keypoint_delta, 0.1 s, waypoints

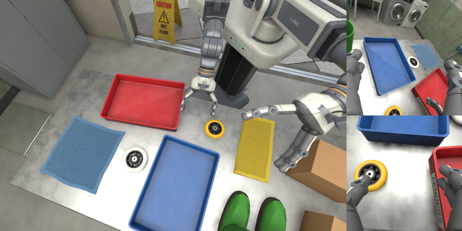R 79 629 286, -15 78 -61, -98 -2 22, 110, tips 0 -64 146, 12 63 147, -12 63 147. L 201 379 92, -81 41 -43, -59 -44 68, 126, tips 0 75 145, 12 -74 147, -12 -74 147. Camera 738, -4 92 39, 100 4 0

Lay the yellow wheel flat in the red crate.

R566509485530500515515501477t500498500i500502500m500502500 L500500500
